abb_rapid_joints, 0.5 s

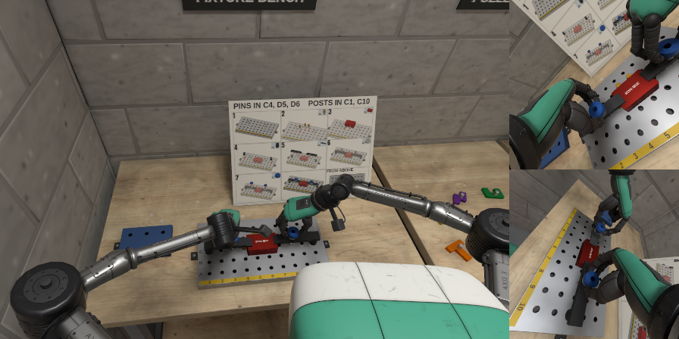R joints 96 41 -101 96 110 -48 -35, 485 -39 94, 1 -2 -100, 17 99 -1, 28, tips 15 25 124, 25 68 126, 6 68 125, -10 41 57, -21 40 52. L joints 103 56 -110 121 53 -60 69, 482 143 93, 0 1 -100, -99 15 0, 28, tips 15 -25 124, 24 -68 125, 6 -68 125, -10 -41 58, -21 -40 53. Torso joints 302. Base. Camera -23 166 888, 69 -11 -71, -11 -99 4
T_ROB_R: MoveAbsJ [96.2,40.5,-101.4,95.7,110.0,-47.9,-34.6], vmax, fine, tool0;
T_ROB_R: g_MoveTo 28.1;
T_ROB_R: Set_thumb [15.0,24.8,124.4];
T_ROB_R: Set_index [24.7,68.3,125.8];
T_ROB_R: Set_middle [5.9,67.5,125.4];
T_ROB_R: Set_ring [-9.7,40.6,57.4];
T_ROB_R: Set_little [-21.3,39.9,52.3];
T_ROB_L: MoveAbsJ [103.2,55.6,-110.0,120.8,52.8,-59.5,69.3], vmax, fine, tool0;
T_ROB_L: g_MoveTo 28.4;
T_ROB_L: Set_thumb [15.1,-25.0,124.4];
T_ROB_L: Set_index [24.3,-68.5,125.3];
T_ROB_L: Set_middle [5.7,-68.3,125.0];
T_ROB_L: Set_ring [-9.6,-40.5,57.8];
T_ROB_L: Set_little [-21.4,-40.3,52.5];
Set_torso [302.2];
Set_base [0.0,0.0,0.0];

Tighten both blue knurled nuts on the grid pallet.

T_ROB_R: MoveAbsJ [105.5,41.7,-111.7,111.7,66.3,-44.4,43.9], vmax, fine, tool0;
T_ROB_R: g_MoveTo 13.1;
T_ROB_R: Set_thumb [16.0,38.2,120.6];
T_ROB_R: Set_index [23.0,59.0,123.5];
T_ROB_R: Set_middle [5.9,59.6,123.4];
T_ROB_R: Set_ring [-10.6,42.2,55.7];
T_ROB_R: Set_little [-21.6,41.7,50.5];
T_ROB_L: MoveAbsJ [105.2,59.4,-112.3,110.8,91.7,-39.3,-2.1], vmax, fine, tool0;
T_ROB_L: g_MoveTo 13.4;
T_ROB_L: Set_thumb [16.1,-40.2,120.7];
T_ROB_L: Set_index [23.0,-60.9,123.2];
T_ROB_L: Set_middle [5.8,-62.1,123.0];
T_ROB_L: Set_ring [-10.5,-42.2,56.0];
T_ROB_L: Set_little [-21.6,-42.1,50.6];
Set_base [0.0,-0.1,0.0];
